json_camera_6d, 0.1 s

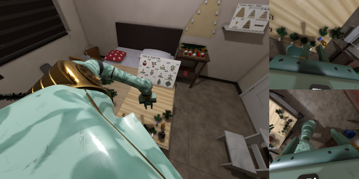R 398 184 64, 0 66 75, 56 62 -55, 110. L 102 128 711, 19 72 67, 98 -11 -17, 28. Base. Head 56 49. Camera 819, 0 -66 -75
{"right": {"position": [0.398, 0.184, 0.064], "rotation": [0.831, -0.415, 0.371, 0.556, 0.622, -0.551], "gripper": 0.110}, "left": {"position": [0.102, 0.128, 0.711], "rotation": [0.050, -0.688, 0.724, 0.980, -0.107, -0.170], "gripper": 0.028}, "base": [0.000, 0.000, 0.000], "head": [0.982, 0.847]}

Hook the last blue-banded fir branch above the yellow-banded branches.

{"right": {"position": [0.398, 0.184, 0.064], "rotation": [0.831, -0.414, 0.371, 0.556, 0.623, -0.550], "gripper": 0.110}, "left": {"position": [0.146, 0.172, 0.727], "rotation": [0.210, -0.704, 0.679, 0.946, -0.029, -0.323], "gripper": 0.028}, "base": [0.000, 0.000, 0.000], "head": [0.982, 0.847]}
